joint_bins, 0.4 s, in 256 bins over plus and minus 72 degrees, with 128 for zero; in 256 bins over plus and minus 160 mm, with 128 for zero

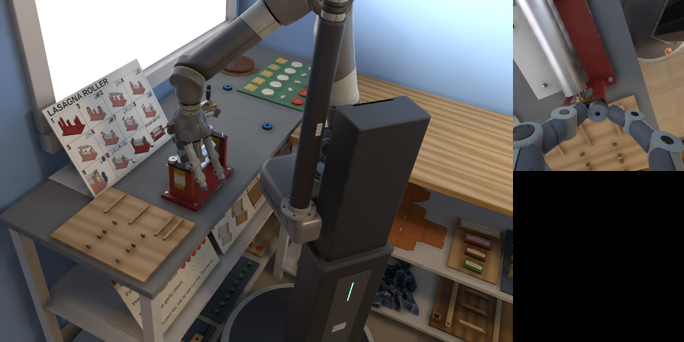R joints -46 6 18 127 -18 54 -143, 243 354 1029, 2 0 -100, -96 -27 -2, 23, tips 0 -26 176, 30 122 160, 0 20 179, -30 123 158. Torso joints 778. Base. Camera -822 657 1870, 71 -35 -62, -38 -92 8

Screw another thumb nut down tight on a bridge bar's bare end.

112 129 112 127 129 130 200 9 128 137 126 128 119 136 128 121 124 128 119 136 128 128 128 128
